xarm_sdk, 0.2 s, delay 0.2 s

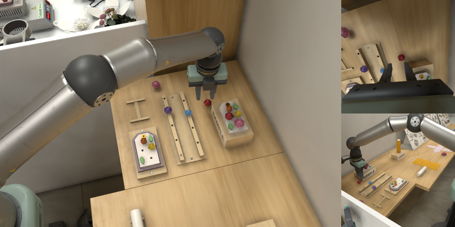R 304 -632 870, 0 1 -100, -16 -99 -1, 33. Camera -297 -404 1684, 56 -11 -82, -23 -97 -4
arm.set_servo_cartesian([303.9, -631.9, 869.8, -179.7, 0.1, -9.4])
arm.set_gripper_position(254)

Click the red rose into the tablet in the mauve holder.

arm.set_servo_cartesian([311.3, -644.1, 856.4, -180.0, 0.1, -9.9])
